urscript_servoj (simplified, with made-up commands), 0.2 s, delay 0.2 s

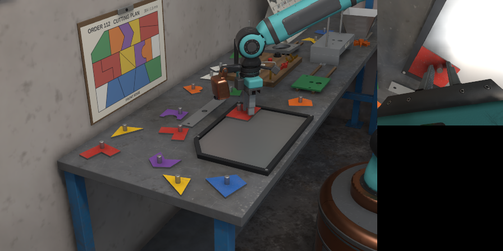R joints -22 -5 121 0 63 -15, 533 189 808, 0 0 -100, -60 80 0, 30. Base. Camera 187 1612 1465, 33 -84 -44, -94 -35 -4
servoj([-0.3814, -0.0845, 2.1161, -0.0002, 1.1067, -0.2643])
rq_move(186)
set_base([0.000, 0.000, 0.0000])

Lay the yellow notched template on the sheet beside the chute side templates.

servoj([-0.3643, -0.1064, 2.0819, -0.0003, 1.1626, -0.2813])
set_base([0.000, 0.000, 0.0001])
